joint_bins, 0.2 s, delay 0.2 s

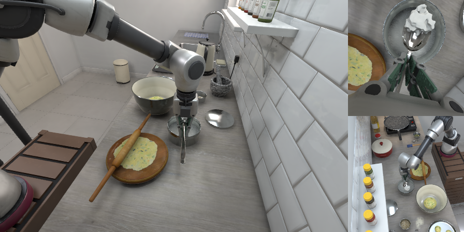R joints -40 32 87 -3 59 -53, 785 253 91, 4 -3 -100, 100 9 4, 9. Camera 797 -195 515, -9 77 -63, 99 16 5

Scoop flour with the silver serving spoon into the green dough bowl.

132 126 129 136 126 120 1
